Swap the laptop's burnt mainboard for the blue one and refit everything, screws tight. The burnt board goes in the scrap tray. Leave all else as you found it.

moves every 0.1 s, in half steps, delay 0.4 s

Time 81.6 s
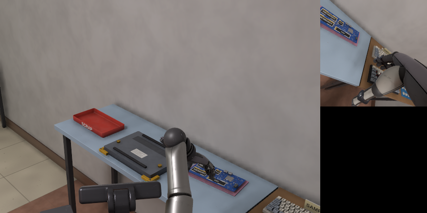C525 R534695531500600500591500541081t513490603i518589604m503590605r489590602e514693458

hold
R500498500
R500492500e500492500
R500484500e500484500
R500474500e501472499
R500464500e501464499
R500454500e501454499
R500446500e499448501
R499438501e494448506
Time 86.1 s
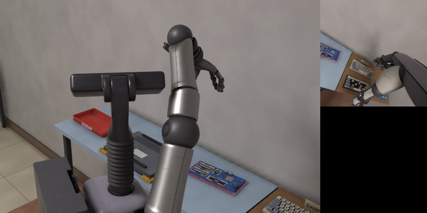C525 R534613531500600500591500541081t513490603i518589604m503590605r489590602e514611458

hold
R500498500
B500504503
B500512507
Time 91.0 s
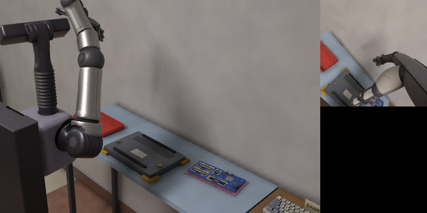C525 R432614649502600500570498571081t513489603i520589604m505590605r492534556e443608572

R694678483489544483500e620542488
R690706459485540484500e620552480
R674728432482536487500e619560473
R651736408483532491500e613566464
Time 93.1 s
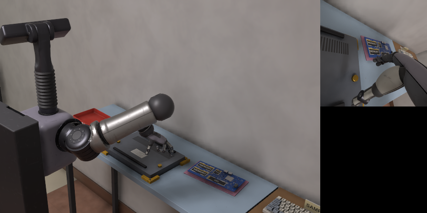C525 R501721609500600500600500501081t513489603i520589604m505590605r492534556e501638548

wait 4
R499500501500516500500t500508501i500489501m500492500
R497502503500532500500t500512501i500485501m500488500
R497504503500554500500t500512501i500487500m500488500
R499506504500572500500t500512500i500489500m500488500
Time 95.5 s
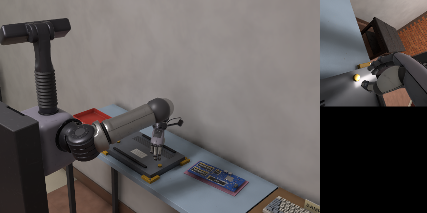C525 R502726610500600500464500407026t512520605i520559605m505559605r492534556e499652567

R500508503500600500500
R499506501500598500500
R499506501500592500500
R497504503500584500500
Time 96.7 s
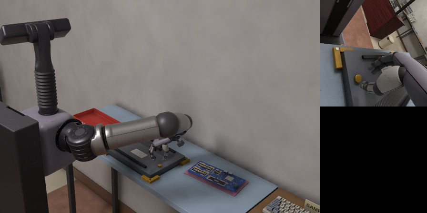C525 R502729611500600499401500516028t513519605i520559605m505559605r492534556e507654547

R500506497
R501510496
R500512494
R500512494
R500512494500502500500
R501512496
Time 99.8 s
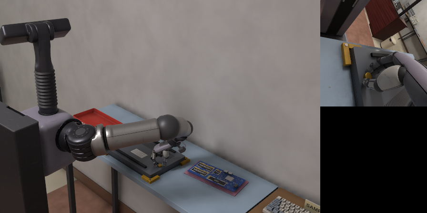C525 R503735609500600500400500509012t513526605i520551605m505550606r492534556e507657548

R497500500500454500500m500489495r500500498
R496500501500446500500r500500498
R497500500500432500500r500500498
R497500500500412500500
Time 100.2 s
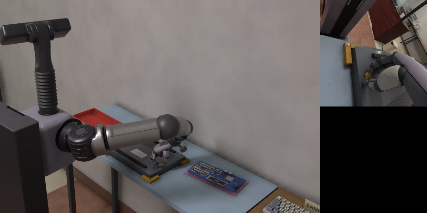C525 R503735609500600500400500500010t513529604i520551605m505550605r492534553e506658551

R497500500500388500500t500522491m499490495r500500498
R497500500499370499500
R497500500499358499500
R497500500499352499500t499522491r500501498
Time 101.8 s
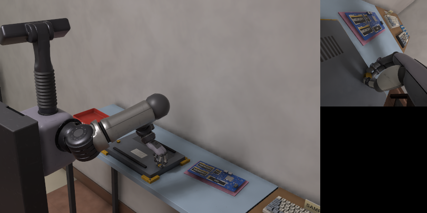C525 R503735609500600500593500464009t513529604i519551605m504550605r492536547e499643561

R499500501500350500500
R497500500500358500500t499522491r500501500
R499500499500398500500
R499500499500444500500
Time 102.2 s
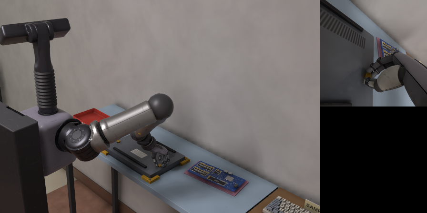C525 R503735609500600500589500546009t513529604i519551605m504550605r492536547e502639545

hold
hold
hold
R499500501
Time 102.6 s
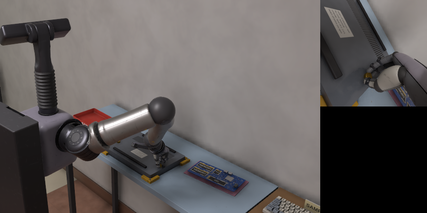C525 R503735609500600500535500594009t512529604i519551605m504551605r492536547e501636537

R499500501500502500500t500511497i500495499m500494498
R499498501500506500500t500501500i500500501m500499500
R499498501500530500500t500499500i500502500m500502500e506512494
R499496501500572500500t500498500i499503500m500503500
R499496501500610500500t500497499i500504499m500504499
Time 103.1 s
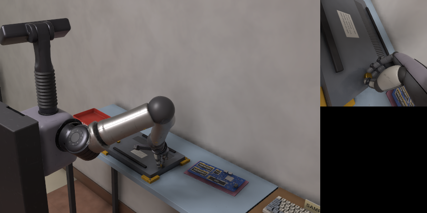C525 R503735609500600500531500595010t512529604i519551605m504551605r492537547e501636537

R499496501500632500500t500494500i500506500m500505500r500499502
R497496503500640500500t501494500i500504500r500499504
R496498501500642500500t501496500i500502500m501503500r500499504
R497498500499642499500r500499505e484522600
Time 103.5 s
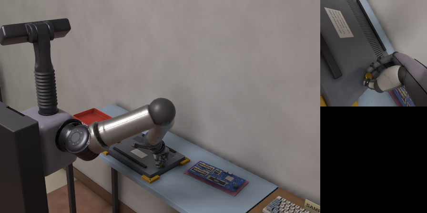C525 R503735609500600500559500581016t512526605i519554605m504554605r492537547e502638538

R497498500499642499500r500499504
R497498500499642499500r500499504
R496498501499642499500
R496498501500642500500
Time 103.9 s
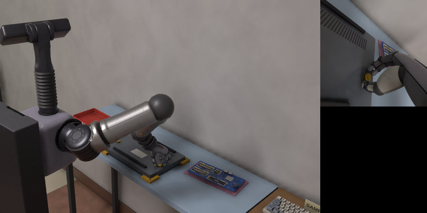C525 R503735609499600501599501513025t512520604i519558605m505558605r492535551e501640554

R497498500500642500500
R497500500499642501500
R497500500499642501500
R497500500499642501500
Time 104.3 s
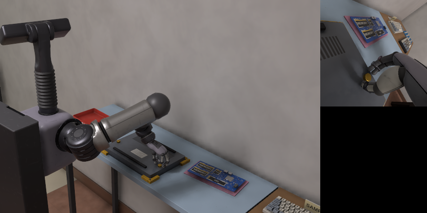C525 R503735610500600500577500436025t512521604i519558605m505558605r492534555e498646566

R499498499500642500500
R499498499500642500500
R500498497500642500500
R499498499500642500500
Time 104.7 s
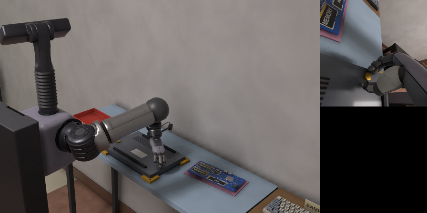C525 R503735610500600500506500400025t512521604i519558605m505558605r492534555e498653570

R499498499500642500500
R499500499500642500500
R499500499500642500500
R499502499499642501500e526498390
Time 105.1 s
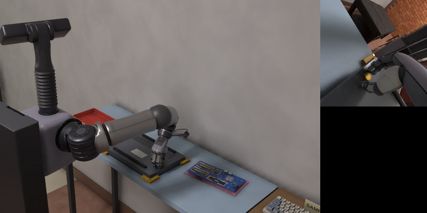C525 R503735609500600500431500427025t512521604i519558605m505558605r492534555e501658565

R499500499499642501500e521500379
R496500499500616503500
R496498499501574501500
hold
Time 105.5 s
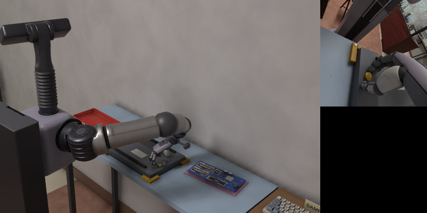C525 R503735609501600500400501500025t512521604i519558605m505558605r492534555e507658550

R497498503
hold
hold
R500500500500496500500t500504500i501497500m500497500
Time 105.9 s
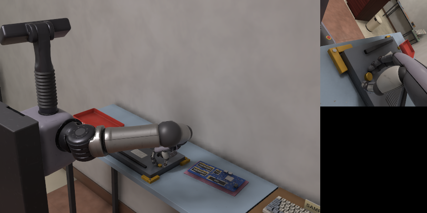C525 R503735609500600500414500550025t512520604i519558605m505558605r492534555e508658537

R500500500500494500500m500496500
R499500501499492499500t500504500i500496500m500496500
R497500500499490499500t500504500i500496500m500496500
R497500500500490500500t500504500i500496500m500496500
R497500500500484500500t500504500i500496500m500496500
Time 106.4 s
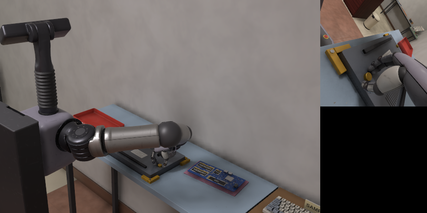C525 R503735609500600500414500550022t513522604i520556605m505557605r492534555e508658537

R499500501500446500500t500505500i500496500m500498500
R499500501500400500500t500505500i500501500m500501500
R499500501500366500500t500504499i499499499m500498499
R497500503500350500500t500509497i499495498m500494498r500500498
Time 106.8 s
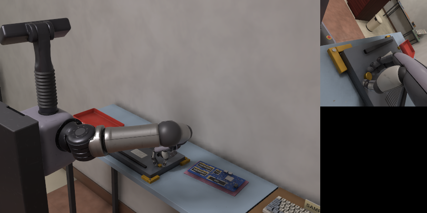C525 R503735609500600500411500546014t513525605i520552605m505552605r492534555e508658538

R497500503500346500500t499514494i498491497m500491496
R497500503500346500500t498515494m500491496r500500497
R497500503497346500500
R496500501497346500500i499492498r500500498
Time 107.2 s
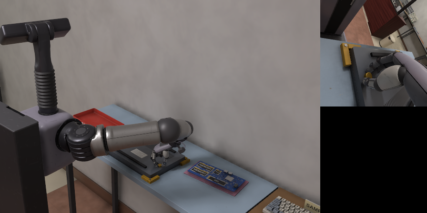C525 R503735609501600500400501493012t515528605i520552605m505552605r492534555e506660553

R496498501499344499500r500500498
R496500501500344500500r500500498
R497500500500344500500
R497500500500344500500t497515494r500500498
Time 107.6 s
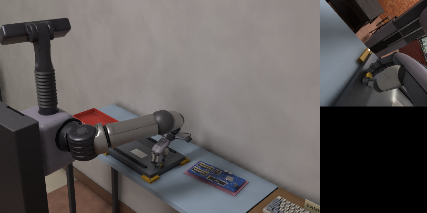C525 R503735609500600501442500419010t515529604i520550605m505551605r492534552e501659567

R497500500499344499500
R497500500499346499500
R496500499500346500500i499494498r500501498
R496500499500346500500
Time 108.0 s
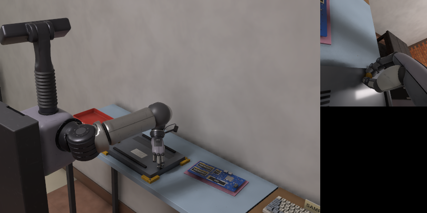C525 R503735609500600500526500403010t514528604i520549605m506551605r492534550e499653569

R497500497500346500500
R497500497500346500500e522476394
R497500497500346500500
R499500496500346500500
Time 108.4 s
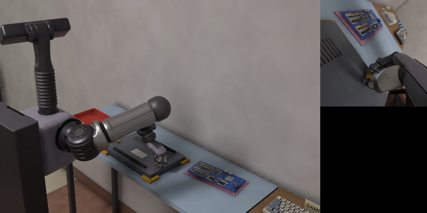C525 R503735610500600500591500459010t513528604i520549605m506551605r492535548e500645561

R500500497500346500500
R500500497500354500500
R500498497500396500500t500516495i499495498r500501499
R500498497500442500500
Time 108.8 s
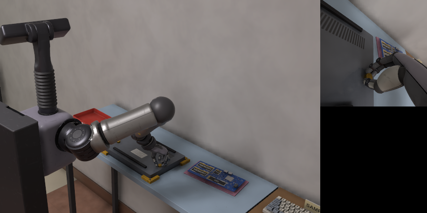C525 R503735610500600500589500545010t513528604i520548605m506551605r492535547e503641544

R501500499500480500500
Re503504492
hold
hold
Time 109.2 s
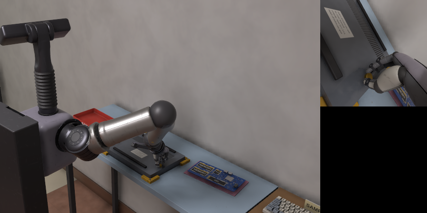C525 R503735609500600500535500594010t513528604i520549605m506552605r492536547e502638536

hold
hold
R500498500500504500500t500508498i499497499m499495498
R500498500500514500500t500501500i500500501m500499500
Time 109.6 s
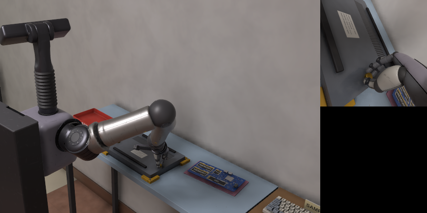C525 R503735609500600500530500595010t513529604i521549605m506552605r492536546e502638535

R500496500500552500500t500499500i500501500m500502500
R500496500500594500500t500497500i500502500m501503500
R499496501500626500500t500496499i500504499m500504499
R499496501500638500500t500494500i500506500m500505500r500499502
R497496503499640499500i499506500m500503500r500498505
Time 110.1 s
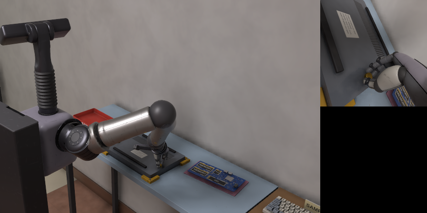C525 R503735609500600500534500594012t513527605i521550606m506553605r492536546e503639534

R499498501499642499500i499504500r500497506
R499498501500642497500r500498505e482524602
R497498500500642497500m499500500r500500504
R496498501499642499500r500501503
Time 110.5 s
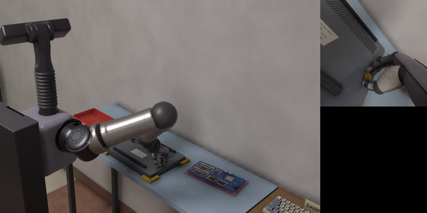C525 R503735609499600500586501551021t513523604i521555605m506557605r492535547e503642546

R496498501500642500500
R496500501500642500500
R497500500500642500500
R499498499499642501500
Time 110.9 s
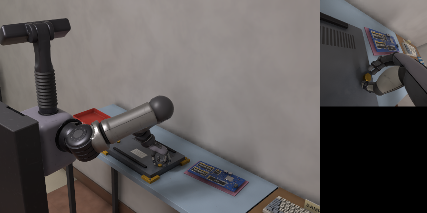C525 R503735609500600501596500472025t513520605i520558605m505558605r492533554e500646561

R499498499500642500500
R497498500500642500500
R499498499500642500500
R499498499500642500500
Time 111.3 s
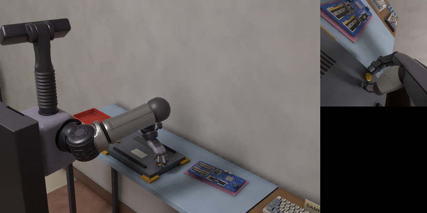C525 R503735610500600500545500411025t513520605i520558605m505558605r492534555e499653569

R500498500500642500500
R499500499500640500500
R499500499500640500500
R499500499500642500500
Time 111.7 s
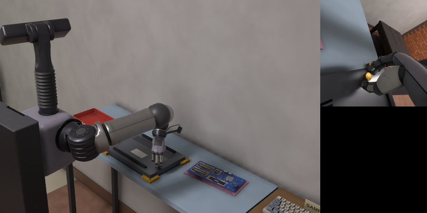C525 R503735610500600500466500406025t513520605i520558605m505558605r492534555e500658567

R499500499500642500500
R499500499501642501500
R496500499501634501500
R496500499500598503500
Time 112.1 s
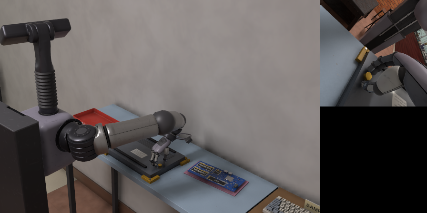C525 R503735609501600500408501460025t513520605i520558605m505558605r492534555e505660556

hold
hold
R499498501500504500500
hold
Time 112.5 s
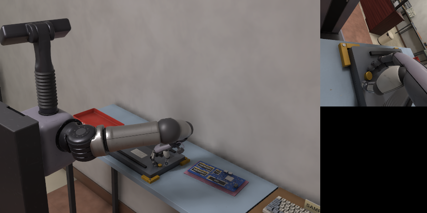C525 R503735609501600500407501537025t513520605i520558605m505558605r492534555e508658539

hold
R497498500501498499500t500506500i500496500m500496500
R497498500501494499500
R499498501501492499500i500496500m500496500
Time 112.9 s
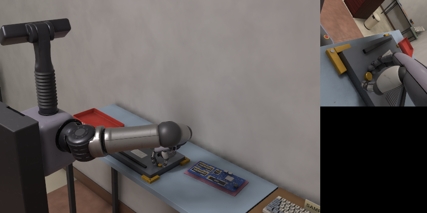C525 R503735609500600500414500551025t513520605i520558605m505558605r492534555e508658537

R499500501500492500500t500505500i500496500m500496500
R499500501500492500500t500505500i500496500m500496500
R497500500500484500500i500496500m500496500
R499500501499444499500t499502499i499500500m501500500
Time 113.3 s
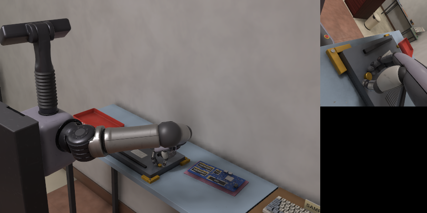C525 R503735609500600500413500549016t513525605i520554605m505554605r492534555e508658537

R499500501499400499500t500508497i499498499m500497498r500500499
R499500501499366499500t501514495i499494498m500494497r500500497
R497500503500352500500t501515495i499493498m500493497
R496498501499346501500t500513496m500494498
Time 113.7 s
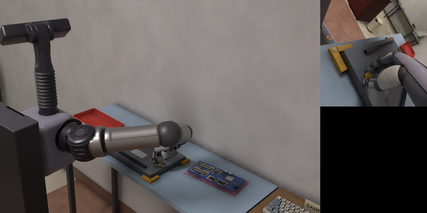C525 R503735609500600500408500539012t513527605i520552605m505552606r492534555e508658540

R496498501499346501500t500513495m500494497r500500498
R496498501499346499500t500515495i499493498m500493497r500500498
R497498500499346499500t500516494r500500498
R497498500499346499500i499493497r500500498
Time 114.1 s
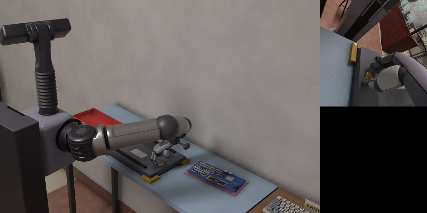C525 R503735609501600501408501461010t514529604i520552605m505551605r492534552e505660557

R497498500499346499500m499493497r500500498
R497498500499346499500
R497498497500346500500i499493498r500501498
R497498497500346500500
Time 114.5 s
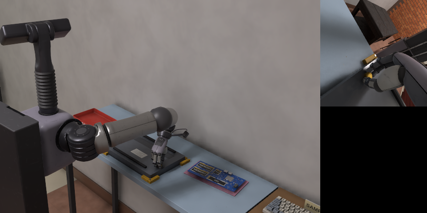C525 R503735610500600500472500404010t514529604i520551605m506551605r492534550e500658568

R499498499500346500500
R499498499499348499500
R499498499499348499500r499501499e519464428
R499498499499348499500
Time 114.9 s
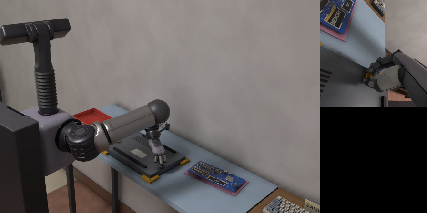C525 R503735610500600501557500418010t513529604i520551605m504551605r492535548e499651567

R500498497500346500500
R500498497500346500500
R500498500500346500500
R500500500500346500500e505488394
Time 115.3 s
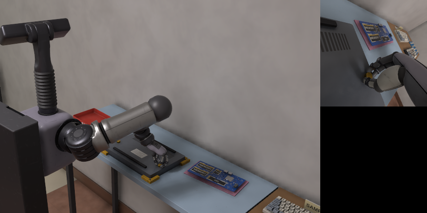C525 R503735609500600500600500491010t513529604i520551605m504551605r491536547e501644557

R500500500500354500500
R500498500501394499500
R500498500
hold
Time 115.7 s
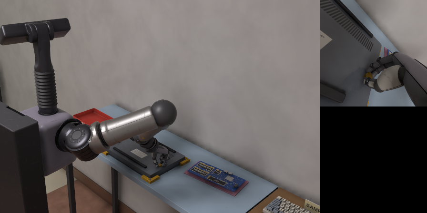C525 R503735609500600500570500571010t514529604i520551605m504551605r491536547e504641539

R500498500500496500500
hold
hold
hold
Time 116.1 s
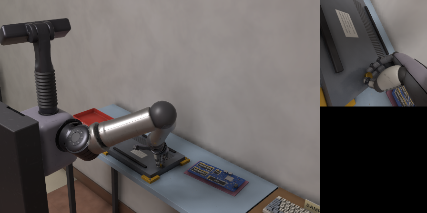C525 R503735609501600500531500595010t514529604i520551605m504551605r491536547e503638534

R499498501500504500500t499508498i499496499m500496499
R499496501500512500500t499500500i500499500m500499500
R499496501500550500500t500499500i500502500m500502500
R499496501500592500500t500498500i500503500m500503500
R499496501500624500500t500497500i500504500m500504500
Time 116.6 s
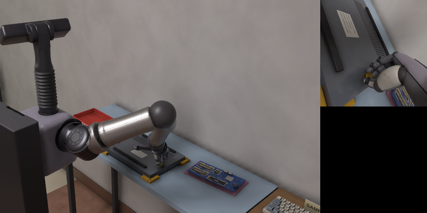C525 R503735609500600500531500595010t514529604i520551605m504551605r491536547e503638534

R497496503500638500500t500495500i500505500m500505500r500499502e502520582
R497496503500642500500t500495500i500503500r501498505
R497498500500642497500i500502500r501498506
R497498500500642497500m501501500r501499505
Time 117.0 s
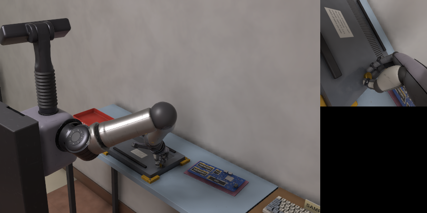C525 R503735609500600500559500581015t513526605i520554605m504553605r491536547e504641537

R497498500500642497500r500500504
R496498501500642500500
R496498501500642500500r500500502
R497500500500642500500
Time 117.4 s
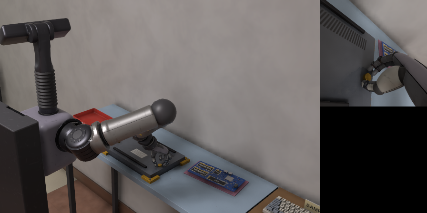C525 R503735609500600500599500513024t513521605i520558605m504557605r492534552e502644554

R497500500500642500500
R497498500500642500500
R497498500500642500500
R499498499500642500500
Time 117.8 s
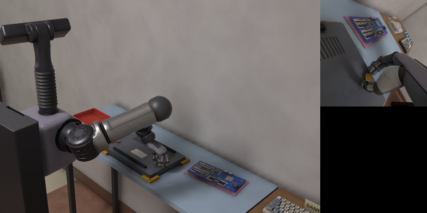C525 R503735610500600501577500436025t513521605i520558605m505558605r492534555e499649566

R499498499501642501500
R499498499501642501500
R499498499501642501500
R500498500500642500500
